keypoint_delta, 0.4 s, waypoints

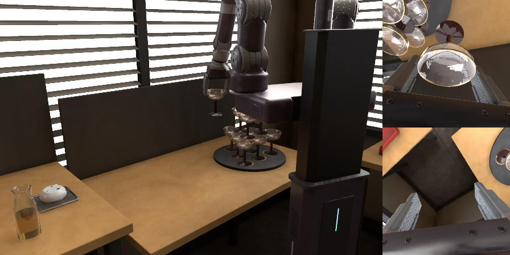R 663 220 1540, 1 100 0, -97 1 -25, 94. L 104 256 1438, -10 94 33, -96 -1 -26, 89. Base. Camera 597, -1 28 96, 100 2 0

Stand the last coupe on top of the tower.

R500500500500500501500500501 L609465533540500540519499468 B500500500
